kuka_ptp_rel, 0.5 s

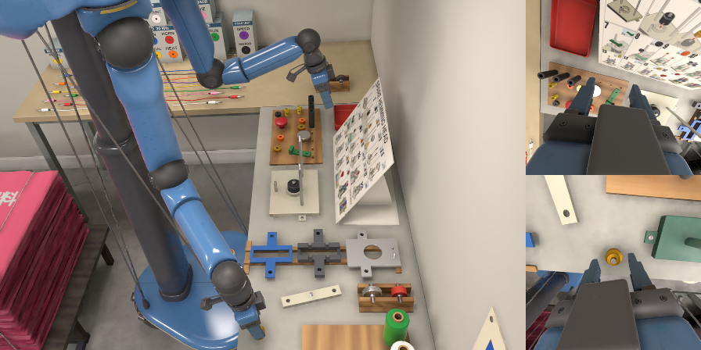R joints 57 -3 85 10 -79 -73, 297 -478 55, 17 4 -98, 26 -97 0, 52. L joints 5 3 108 0 -96 0, 505 251 223, 26 2 -97, 8 -100 0, 64. Torso joints 816. Base. Camera 453 -1087 1175, -10 71 -69, 99 6 -9

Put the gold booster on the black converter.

R: PTP_REL {A1 -0.06, A2 1.70, A3 -8.46, A4 0.31, A5 6.69, A6 -1.15}
